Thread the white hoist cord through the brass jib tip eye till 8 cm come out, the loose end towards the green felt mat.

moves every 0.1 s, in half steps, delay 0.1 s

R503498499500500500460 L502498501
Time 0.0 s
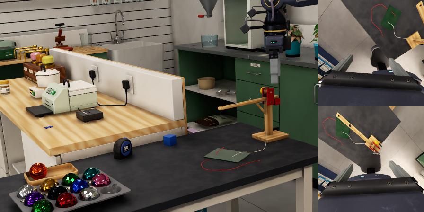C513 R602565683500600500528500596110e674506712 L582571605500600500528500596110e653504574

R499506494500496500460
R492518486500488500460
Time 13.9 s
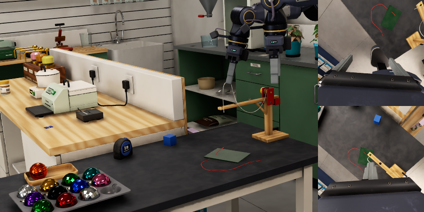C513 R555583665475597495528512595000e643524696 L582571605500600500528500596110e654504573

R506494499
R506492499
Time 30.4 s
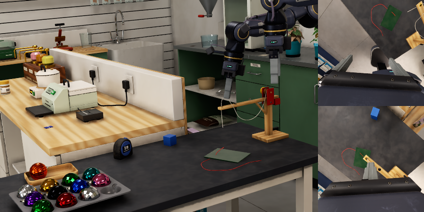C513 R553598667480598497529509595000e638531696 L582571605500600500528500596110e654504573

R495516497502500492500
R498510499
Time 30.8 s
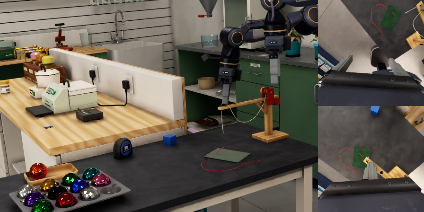C513 R551602666486599498530506595000e634536693 L582571605500600500528500596110e654504573

hold
hold
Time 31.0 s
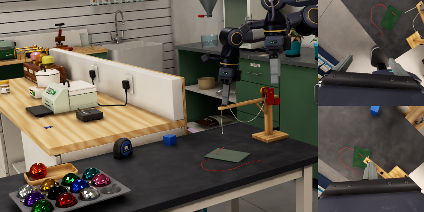C513 R551602666486599498530506595000e633537693 L582571605500600500528500596110e654504573

hold
hold
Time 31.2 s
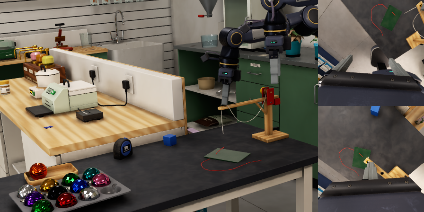C513 R551602666486599498530506595000e633537693 L582571605500600500528500596110e654504573

hold
hold
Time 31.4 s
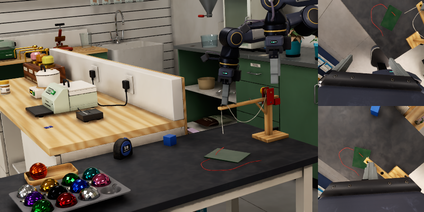C513 R551602666486599498530506595000e633537693 L582571605500600500528500596110e654504573

hold
hold
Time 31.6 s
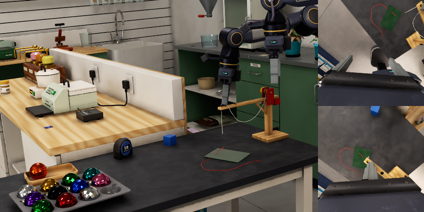C513 R551602666486599498530506595000e633537693 L582571605500600500528500596110e654504573

hold
hold
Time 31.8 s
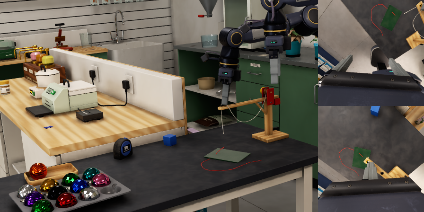C513 R551602666486599498530506595000e633537693 L582571605500600500528500596110e654504573

hold
hold
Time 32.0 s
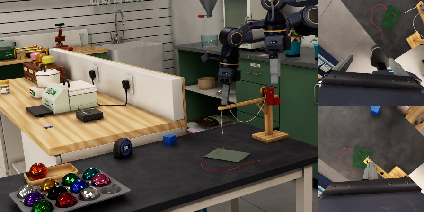C513 R551602666486599498530506595000e633537693 L582571605500600500528500596110e654504573

hold
hold
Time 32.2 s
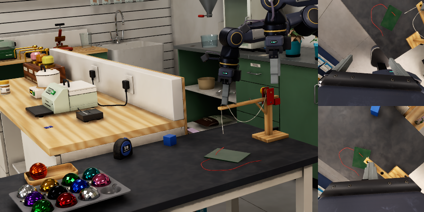C513 R551602666486599498530506595000e633537693 L582571605500600500528500596110e654504573

hold
hold
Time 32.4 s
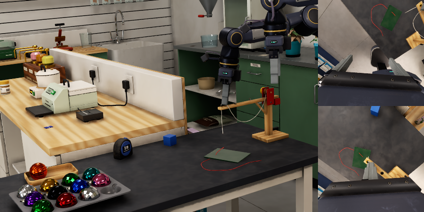C513 R551602666486599498530506595000e633537693 L582571605500600500528500596110e654504573

hold
hold
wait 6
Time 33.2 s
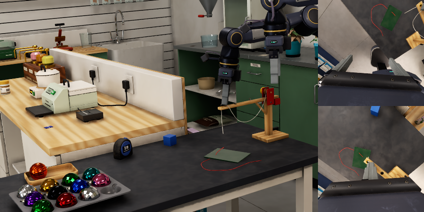C513 R551602666486599498530506595000e633537693 L582571605500600500528500596110e654504573

hold
hold
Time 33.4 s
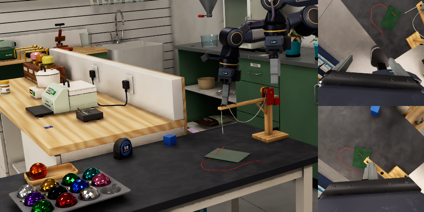C513 R551602666486599498530506595000e633537693 L582571605500600500528500596110e654504573

hold
hold
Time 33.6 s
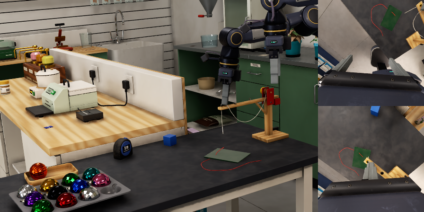C513 R551602666486599498530506595000e633537693 L582571605500600500528500596110e654504573

hold
hold
